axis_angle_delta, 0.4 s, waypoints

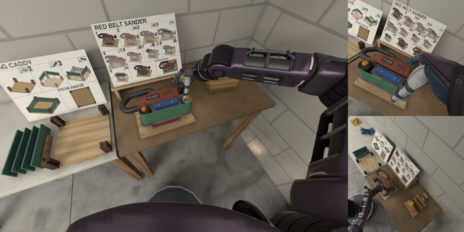R 500 -7 269, -12 32 -94, 93 37 1, 81, tips 13 -10 103, 20 89 104, 6 89 106, -8 34 55, -18 33 50. Base. Head 2 56. Camera 123 1 631, 56 2 -83, 4 -100 0

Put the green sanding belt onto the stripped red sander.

position: -0.5 -4.1 2.5; rotation: -0.28 0.80 0.53 0.3; thumb: 0.0 0.0 0.0; index: 0.0 0.0 0.0; middle: 0.0 0.0 0.0; ring: 0.0 0.0 0.0; little: 0.1 0.0 0.0
base: 0.0 0.0 0.0
